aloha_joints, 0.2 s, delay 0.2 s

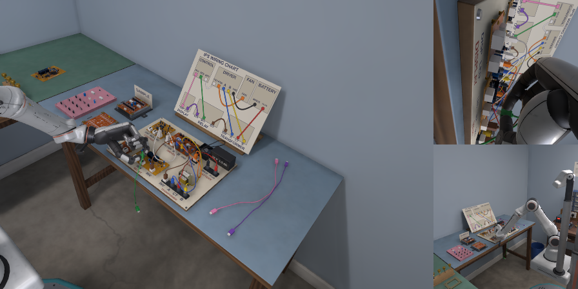R joints -27 29 115 -121 79 51, 662 5 878, 15 -91 -39, 98 11 14, 0, tips 22 52 154, 26 81 156, 9 64 88, -15 61 79, -31 60 72. Torso joints 412. Base. Camera 136 -671 1719, 62 42 -66, 63 -77 11
[-0.463, 0.505, 2.006, -2.120, 1.387, 0.899, 0.00, 0.022, 0.052, 0.154, 0.026, 0.081, 0.156, 0.009, 0.064, 0.088, -0.015, 0.061, 0.079, -0.031, 0.060, 0.072, 0.412, 0.000, 0.000, 0.000]

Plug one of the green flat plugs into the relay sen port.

[-0.467, 0.539, 1.972, -2.106, 1.432, 0.891, 0.00, 0.023, 0.058, 0.152, 0.027, 0.075, 0.154, 0.009, 0.064, 0.088, -0.015, 0.062, 0.079, -0.030, 0.059, 0.072, 0.412, 0.000, 0.000, 0.000]
